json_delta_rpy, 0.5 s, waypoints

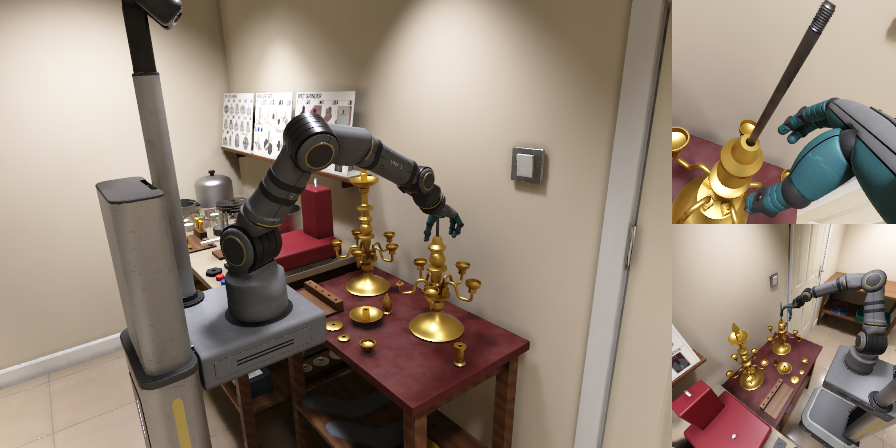R 557 -62 299, 7 29 -95, 97 -24 0, 65, tips 12 1 105, 20 78 106, 5 78 105. Base. Camera -271 -860 704, 51 80 -31, 83 -55 -6

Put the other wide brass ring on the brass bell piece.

{"arm": {"position": {"x": -104.4, "y": 63.0, "z": -33.6}, "rotation": {"roll": -5.7, "pitch": 0.9, "yaw": 14.2}, "grip": 0.86, "thumb": {"thumb_x": 0.1, "thumb_y": -2.5, "thumb_z": -0.2}, "index": {"index_x": -0.1, "index_y": 1.9, "index_z": -0.2}, "middle": {"middle_x": -0.1, "middle_y": 2.2, "middle_z": -0.2}}}
